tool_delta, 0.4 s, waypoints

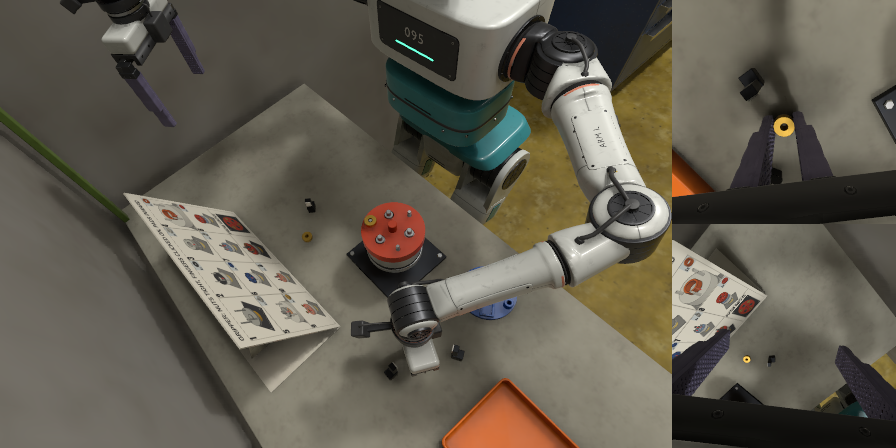R -381 504 606, 0 100 0, 23 0 97, 128. L 15 844 186, 1 100 0, -22 0 98, 23. Base. Camera 866, -14 86 49, 99 16 0

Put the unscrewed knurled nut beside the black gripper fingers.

R500500500 L500501506500501500477
